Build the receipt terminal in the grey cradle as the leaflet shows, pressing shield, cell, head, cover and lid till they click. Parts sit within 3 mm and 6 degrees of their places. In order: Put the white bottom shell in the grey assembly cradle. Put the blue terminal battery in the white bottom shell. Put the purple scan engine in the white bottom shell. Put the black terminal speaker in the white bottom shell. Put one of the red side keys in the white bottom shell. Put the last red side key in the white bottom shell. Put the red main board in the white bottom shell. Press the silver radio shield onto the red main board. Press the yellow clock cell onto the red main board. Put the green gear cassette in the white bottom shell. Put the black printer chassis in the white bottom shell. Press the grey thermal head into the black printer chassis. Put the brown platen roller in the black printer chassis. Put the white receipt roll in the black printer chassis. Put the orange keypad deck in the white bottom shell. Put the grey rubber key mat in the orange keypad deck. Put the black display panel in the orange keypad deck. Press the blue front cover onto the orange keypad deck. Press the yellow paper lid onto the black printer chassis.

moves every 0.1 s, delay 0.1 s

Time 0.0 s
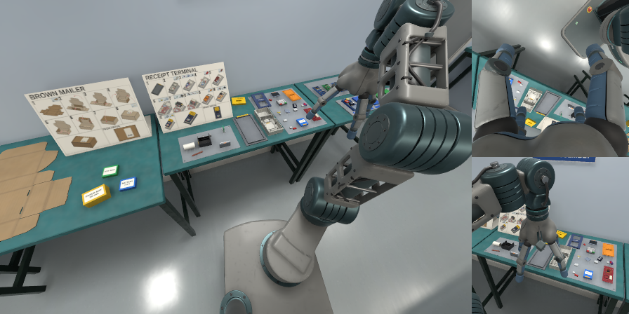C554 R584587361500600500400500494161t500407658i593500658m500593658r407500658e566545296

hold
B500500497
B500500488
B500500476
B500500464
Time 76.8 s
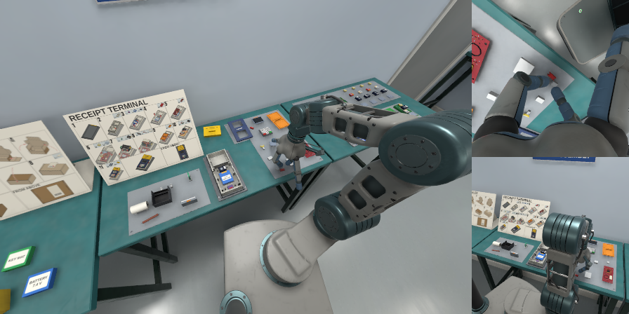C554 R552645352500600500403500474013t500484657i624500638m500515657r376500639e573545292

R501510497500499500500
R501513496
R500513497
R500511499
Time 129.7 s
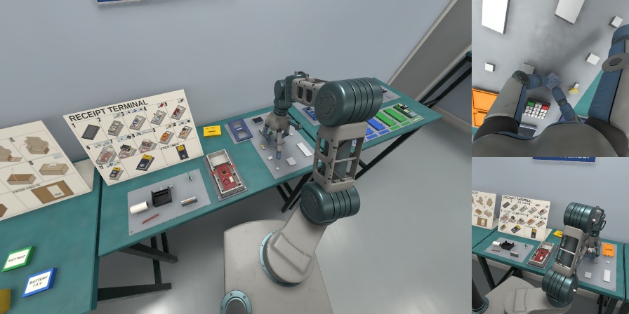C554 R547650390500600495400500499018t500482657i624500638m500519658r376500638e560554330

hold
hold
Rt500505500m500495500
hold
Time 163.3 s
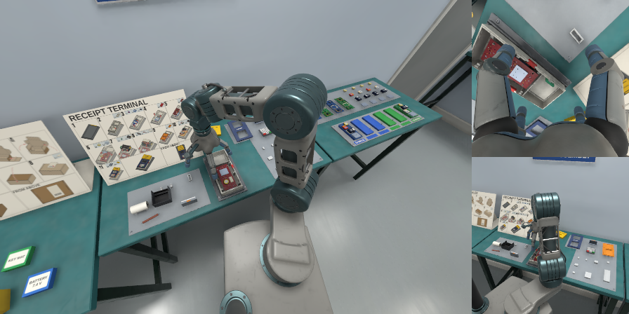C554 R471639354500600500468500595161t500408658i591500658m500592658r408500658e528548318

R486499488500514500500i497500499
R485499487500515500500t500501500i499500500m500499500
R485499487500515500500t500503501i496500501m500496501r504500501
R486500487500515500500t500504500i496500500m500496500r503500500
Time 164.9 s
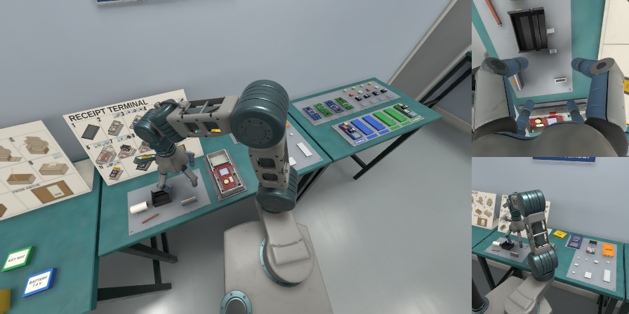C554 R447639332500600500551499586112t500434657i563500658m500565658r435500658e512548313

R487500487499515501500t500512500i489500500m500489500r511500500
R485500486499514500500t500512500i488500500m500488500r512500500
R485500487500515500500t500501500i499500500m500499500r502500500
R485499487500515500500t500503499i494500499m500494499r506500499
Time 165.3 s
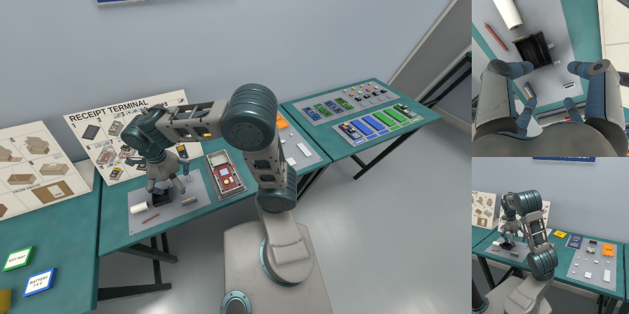C554 R440639326500600500571500571088t500447657i554500658m500553658r447500658e507550313

R485499487500515500500t500505500i495500500m500495500r505500500
R486500487500515500500t500512500i488500500m500488500r512500500
R486500487500515500500t500508500i494500500m500494500r506500500
R486500487500514501500t500503500i494500499m500494499r506500499
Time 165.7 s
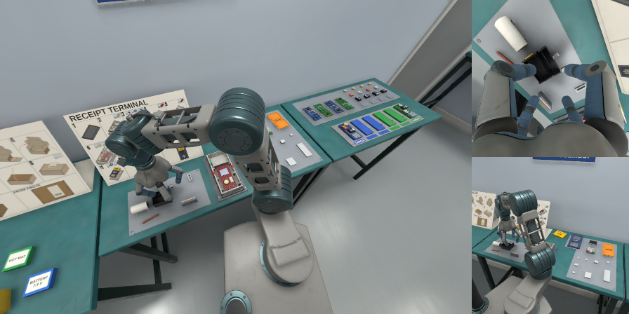C554 R434639321501600500584500555078t500452657i548500657m500548658r452500658e502551311

R487500488500513501500t500504500i496500500m500495500r505500500
R490500491500510500500t500504500i496500500m500495500
R493500494500507500500t500504500i496500500m500496500r504500500
R496500496500504500500t500504500i496500500m500495500r504500500
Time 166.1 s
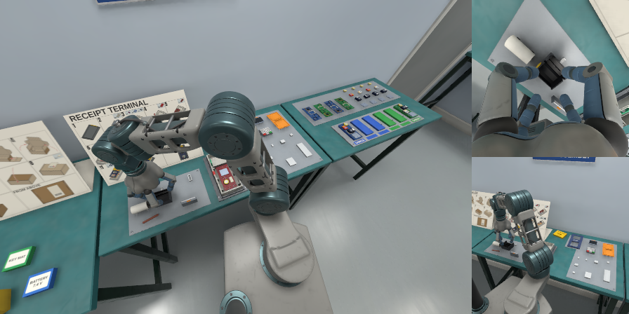C554 R428639316500600500593500537063t500459657i541500657m500541657r460500657e497551309

Rt500504500i496500500
Ri496500499m500496499r504500499
R500500500i498500500m500499500r501500500
Rt500502499i496500499m500496499r504500499
Rt500499500i501500500m500501500r499500500
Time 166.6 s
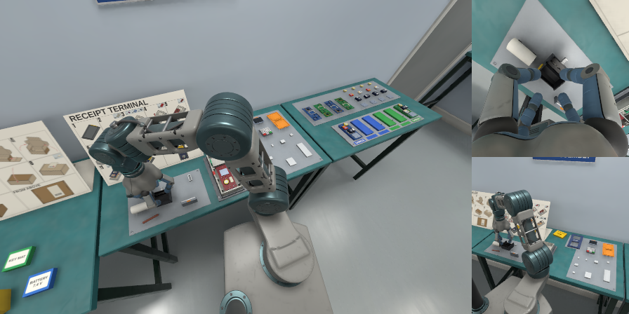C554 R428639315500600500594500535055t500463657i537500657m500536657r464500657e496552308

Rt500502499i497500499m500497499r504500499
Rt500502500i498500500
hold
Rt500499501i502500501m500503501r497500501
Rt500498501
R500505500
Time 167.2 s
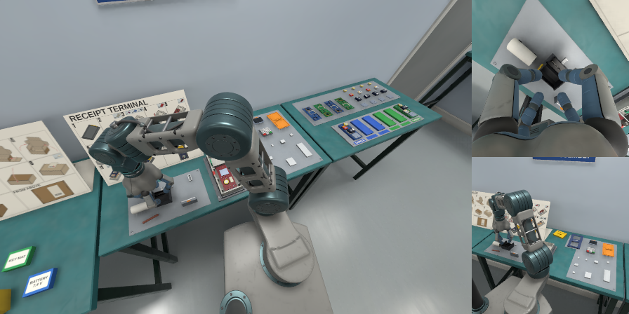C554 R428639315500600500594500535050t500465657i534500657m500534656r467500656e496552308

R501513499
R501517499
R501515500
R501511500
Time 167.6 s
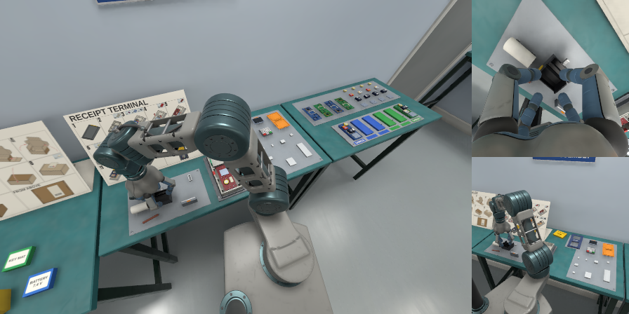C554 R428643315500600500594500535054t500464657i536500657m500536657r464500657e495552308

hold
hold
Rt500505500i496500500m500496500r504500500
hold
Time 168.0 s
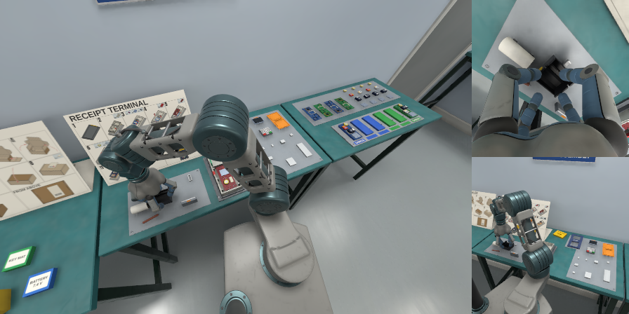C554 R428646315500600500594500535054t500464657i536500657m500537657r464500657e494553309

Rt500505500i496500500m500496500r504500500
Rt500505500i496500500m500495500r504500500
Rt500504500i496500500r504500500
Rt500500499i496500500m500501500r504500500
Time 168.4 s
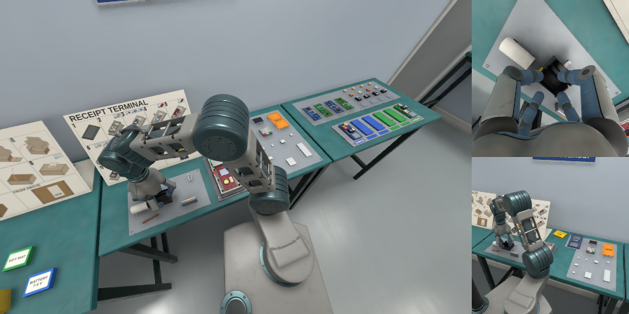C554 R428646315500600500594500535045t500469658i531500657m500533657r469500657e494553309

Rt500504498i496500498m500494498r504500498
Rt500508497i492500496m500488496r509500496
Rt500512496i488500495m500484494r512500495
hold
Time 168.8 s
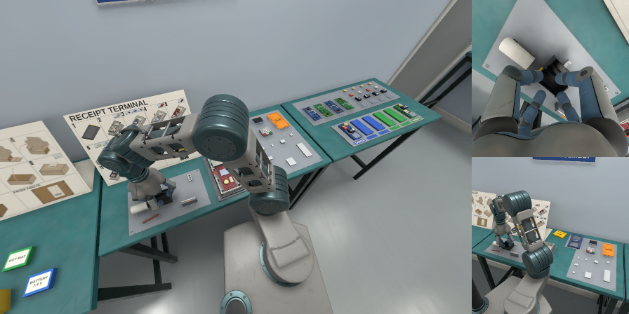C554 R428646315500600500594500535045t500469657i524500655m500532657r476500655e494553309

Ri495500498r505500498
Rt500511496
hold
R500500500
R500492500
R500483501
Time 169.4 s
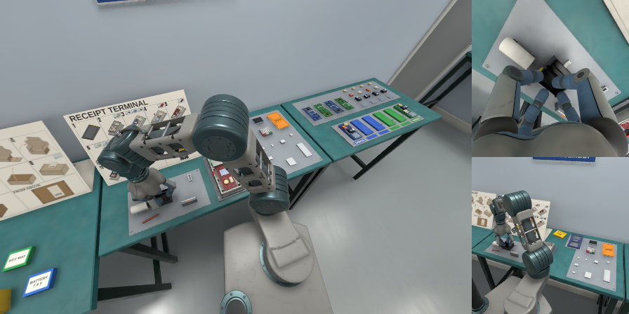C554 R428646315500600500594500535045t500469657i517500652m500533657r483500652e494553309

R502473503500496500500
R505470505500491500500
R510475509500482500500
R516484514500473500500
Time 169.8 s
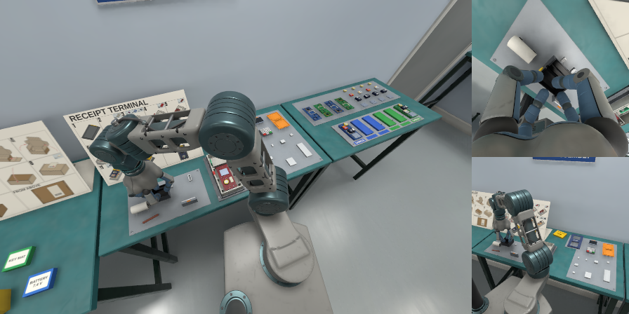C554 R429636316500600500591500541045t500469657i517500652m500533657r483500652e498551308

R518492517500469500500
R518496518500468500500
R518499517500468499500
R518500518500468499500
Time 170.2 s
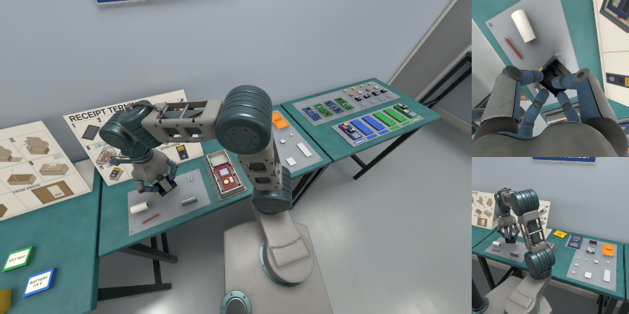C554 R436631323500600500566500575045t500469657i517500652m500533657r483500652e505549311

R518500518500468500500
R519500517500468500500
R519500517500468500500
R518500517500468500500
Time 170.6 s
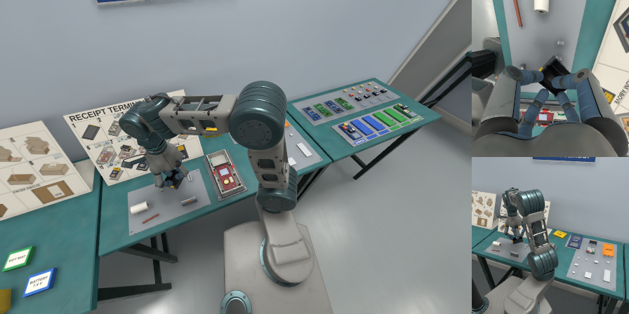C554 R444631330500600500524500597045t500469657i517500652m500533657r483500652e512549313

R518500518500468500500
R518499517500468500500
R518499517500468499500
R518500517501468499500
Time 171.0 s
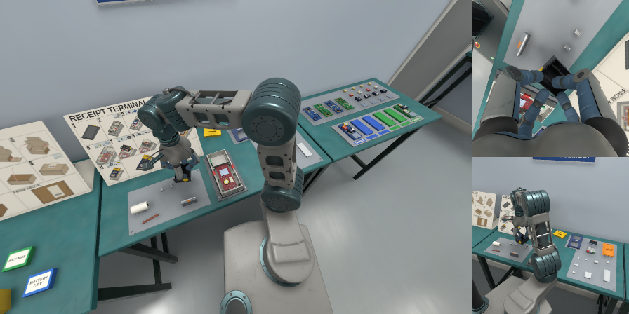C554 R451631338500600500477500597045t500469657i517500652m500533657r483500652e518548315

R518500518500468500500
R519500518500468500500
R519500518500468500500
R518500517500467500500
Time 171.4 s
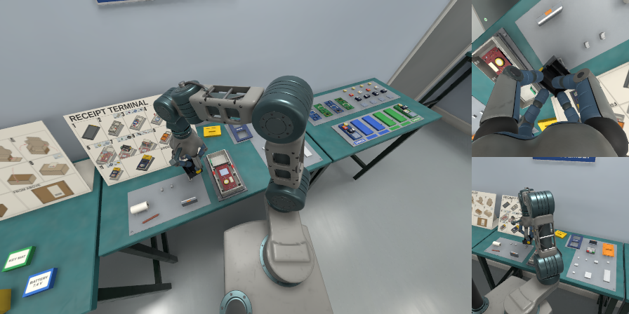C554 R459631345500600500435500576045t500469657i517500652m500533657r483500652e523548316

R518500517500467500500
R518500517500468500500
R518500517501468500500
R518499517501468499500
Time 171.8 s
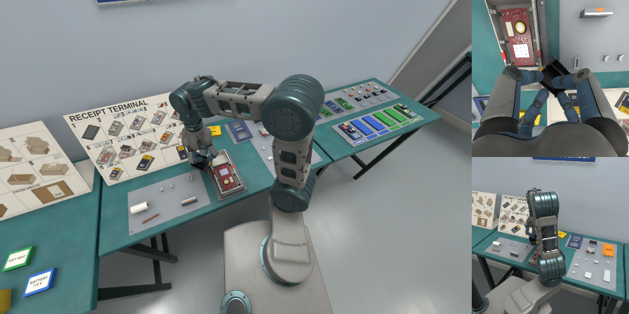C554 R467631353500600500407500537045t500469657i517500652m500533657r483500652e528548317

R518500517500468499500
R518501517500468500500
R517501516500470500500
R515502514500474500500
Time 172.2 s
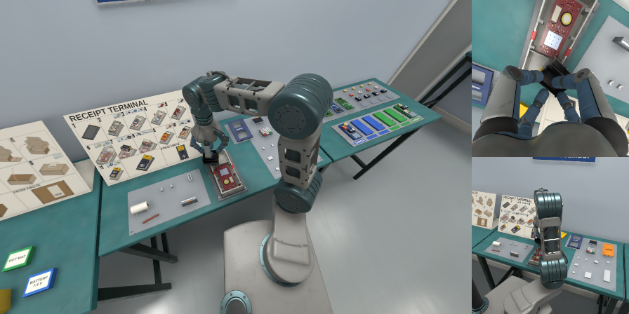C554 R474632359500600500400500496045t500469657i517500652m500533657r483500652e531548319

R509505510500483500500
R505506505501490500500
R502504502
hold
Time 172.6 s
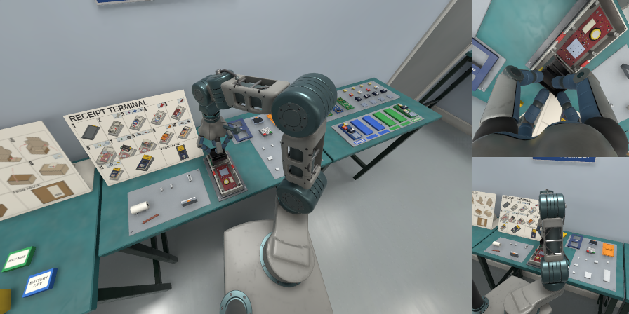C554 R479633364500600500407500463045t500469657i517500652m500533657r483500652e533549320

R500501500500500500500
hold
hold
hold
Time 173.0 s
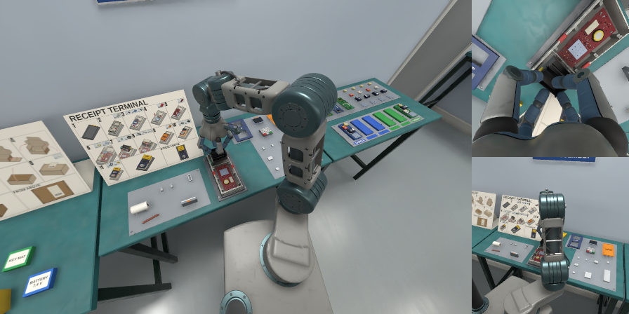C554 R480634365500600500408500462045t500469657i517500652m500533657r483500652e533549320

hold
R500500500
R500503500499499500500
R500505500
R500505501
R501505500
R501505500
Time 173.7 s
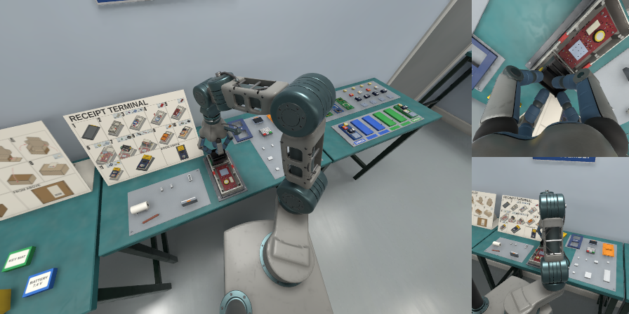C554 R479636365500600500408500461045t500469657i517500652m500533657r483500652e533549321

R500505500
R499505500
R500505500
R500505500e502503501
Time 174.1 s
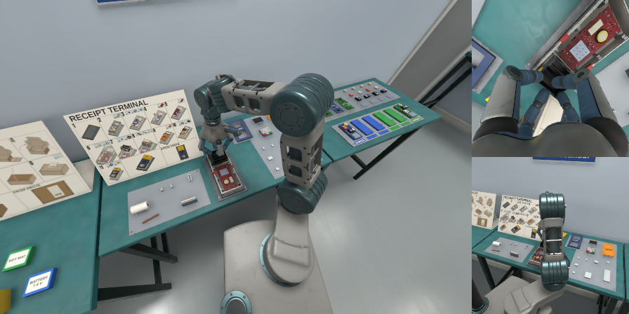C554 R480638365500600499408500461045t500469657i517500652m500533657r483500652e532549321

R500505500
R500505500
R500505500
R501505500
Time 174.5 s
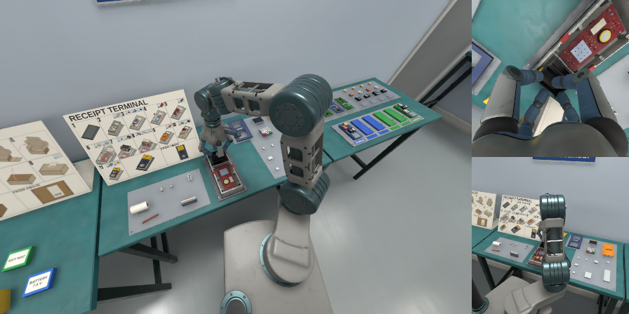C554 R479640365500600500408500461045t500469657i517500652m500533657r483500652e532550322

R501505500
R500505500
R500505500
R500505500
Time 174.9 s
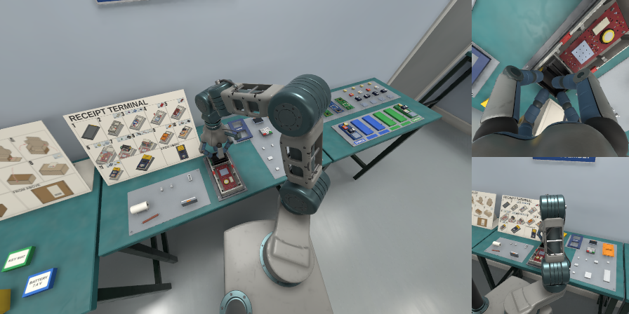C554 R480642365500600500408500461045t500469657i517500652m500533657r483500652e532550323

R500504500
hold
hold
R500500500
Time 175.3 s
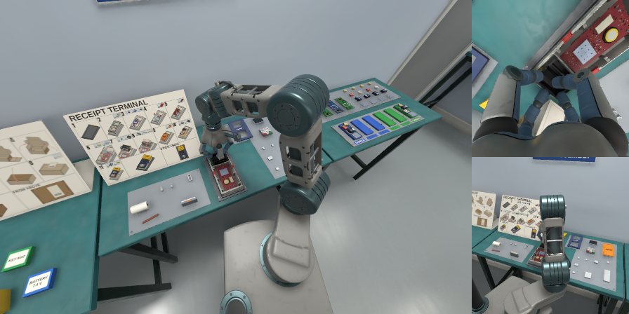C554 R479643365500600500408500461045t500469657i517500652m500533657r483500652e531551323

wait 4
Rt500508497i504500501m500487495r497500501
Rt500501499i512500504m500496498r488500504
Rt500495500i518500505m500503500r482500505
Rt500494500i516500504m500505500r483500504
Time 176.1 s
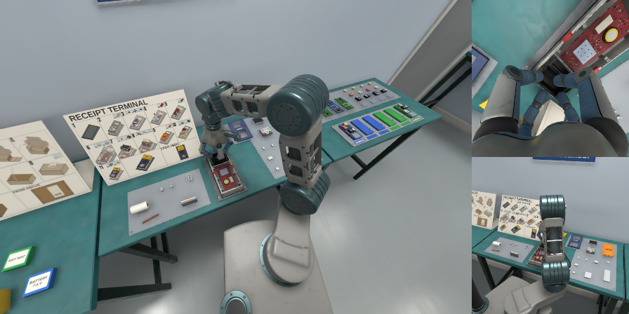C554 R479643365500600499408500461045t500468657i524500654m500532657r477500654e531551323

hold
Rr495500501
Rm500501500
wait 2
R500491498
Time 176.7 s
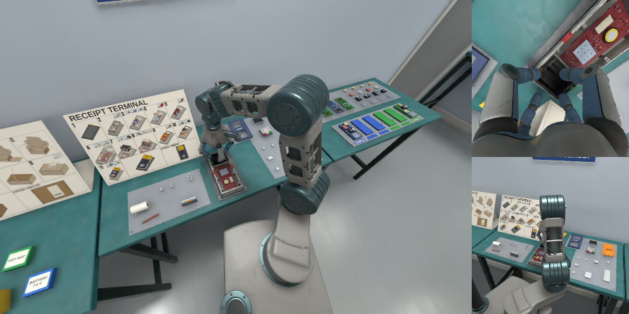C554 R479643365500600500408500461056t500463657i537500657m500537657r463500657e531551323

R498483494r501500500
R491484480t500503499i495500499m500495499r506500498
R484489466500501500500t500499500i501500500m500500501r501500500
R479494456t500503500i496500499m500495499r505500499
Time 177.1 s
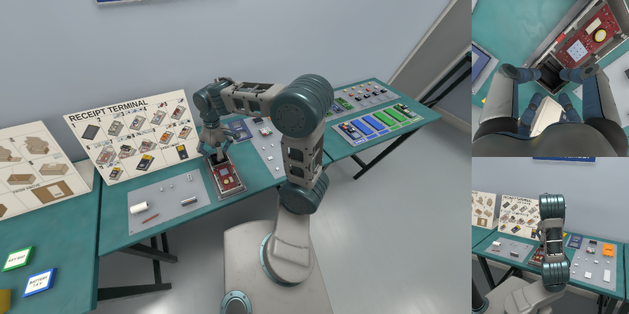C554 R478638361500600500408500461054t500463657i536500657m500536657r465500657e532549320

R477498452t500501501i500500501m500500501r499500501
R476500451t500502499i496500499m500496498r503500499
R476500450500501500500t500499500i501500500m500501500r499500500
R477500450t500503499i496500499m500495499r505500499
